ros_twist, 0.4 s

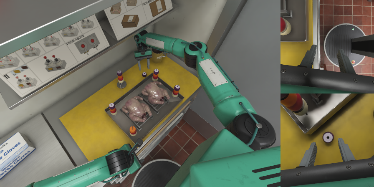R 688 -417 76, -37 22 -90, 51 86 0, 50. L 300 6 91, -7 -43 -90, -98 17 0, 49. Base. Camera 212 73 856, 38 -36 -86, -69 -72 0

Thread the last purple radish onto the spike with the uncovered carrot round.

right_twist: {linear: {x: -0.022, y: 0.019, z: -0.082}, angular: {x: 0.00, y: -0.01, z: 0.00}}
right_gripper: {position: 0.050}
left_twist: {linear: {x: 0.000, y: 0.000, z: 0.000}, angular: {x: 0.00, y: 0.00, z: 0.00}}
left_gripper: {position: 0.049}
cmd_vel: {linear: {x: 0.000, y: 0.000}, angular: {z: 0.000}}
